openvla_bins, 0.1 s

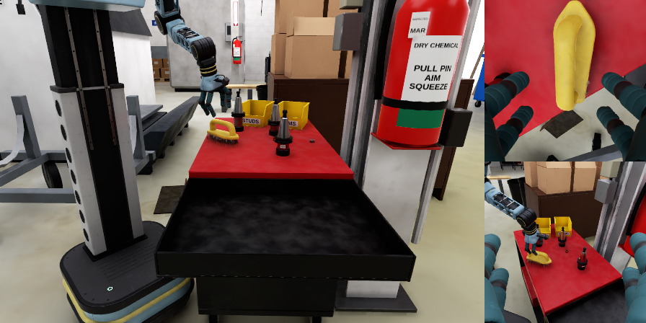R -208 -384 514, 48 -13 87, 88 11 -47, 112, tips 19 -66 131, 19 66 131, -19 66 131, -19 -66 131. L -92 -204 1131, 19 82 54, -68 51 -54, 64, tips 19 40 131, 19 -40 131, -19 -40 131, -19 40 131. Camera 1022, 0 -94 -35

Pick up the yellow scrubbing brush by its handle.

128 128 128 128 128 128 255 128 128 128 128 128 128 128 128 128 128 128 128 128 128 128 128 128 128 146 128 128 128 128 128 128 128 128 128 128 128 128
